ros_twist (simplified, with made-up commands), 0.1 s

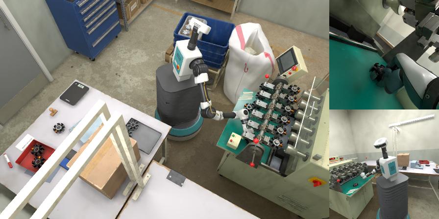R 306 -716 725, -7 -52 -85, -9 -85 52, 0, tips 21 44 80, 17 49 125, 6 44 75, -10 40 66, -22 39 59. Base. Camera -621 -1220 2469, 18 50 -85, 94 -34 0

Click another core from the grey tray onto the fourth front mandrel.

twist: {linear: {x: 0.038, y: 0.064, z: 0.003}, angular: {x: 0.00, y: 0.00, z: 0.00}}
gripper: {position: 0.000}
thumb: {thumb_x: 0.000, thumb_y: 0.000, thumb_z: 0.000}
index: {index_x: 0.000, index_y: 0.000, index_z: 0.000}
middle: {middle_x: 0.000, middle_y: 0.000, middle_z: 0.000}
ring: {ring_x: 0.000, ring_y: 0.000, ring_z: 0.000}
little: {little_x: 0.000, little_y: 0.000, little_z: 0.000}
cmd_vel: {linear: {x: 0.000, y: 0.000}, angular: {z: 0.00}}
